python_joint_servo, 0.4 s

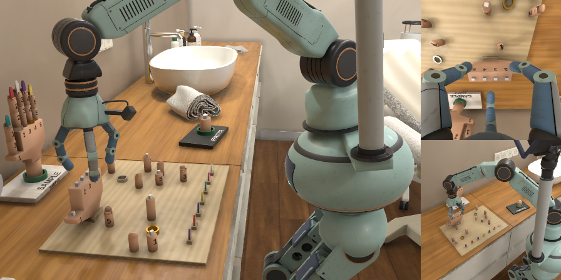R joints -37 41 68 -5 64 -20, 487 369 130, 1 0 -100, 52 85 1, 76, tips 0 -46 146, 40 23 146, -40 23 146. Torso joints 272. Base. Camera 150 1108 482, 12 -93 -36, -99 -12 -1
arm.servo_j([-0.641, 0.724, 1.190, -0.094, 1.110, -0.340])
arm.gripper.move(0.076)
arm.move_thumb(0.000, -0.046, 0.146)
arm.move_index(0.040, 0.023, 0.146)
arm.move_middle(-0.040, 0.023, 0.146)
torso.move(0.272)
base.move(0.000, 0.000, 0.000)

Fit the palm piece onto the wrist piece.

arm.servo_j([-0.643, 0.726, 1.190, -0.094, 1.106, -0.339])
